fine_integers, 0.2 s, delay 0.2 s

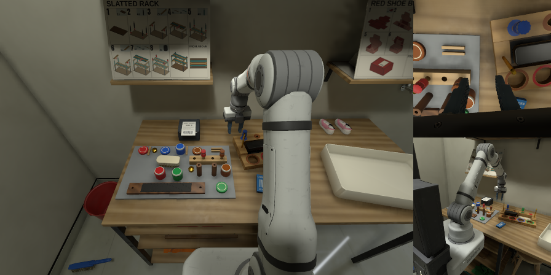R 633 19 175, 0 0 -100, 12 -99 0, 38. Base. Head 0 44. Camera 6 150 733, 72 0 -69, 0 -100 0
63342,1892,17459,31349,1903,62,3835,0,0,0,-3,7675

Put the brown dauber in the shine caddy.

58068,6932,14612,31277,2605,-7,3835,-2,0,0,-11,7675
